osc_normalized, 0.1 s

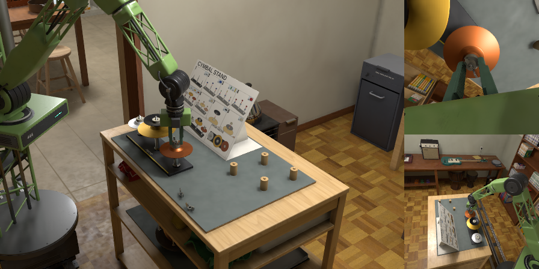R 826 -37 882, 0 0 -100, 92 40 0, 27. Base. Camera 1407 -1446 1805, -28 82 -50, 95 32 0

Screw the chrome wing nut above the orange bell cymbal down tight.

[0.002, 0.000, -0.003, 0.000, 0.000, 0.000, 0.81, 0.000, 0.000, 0.000]
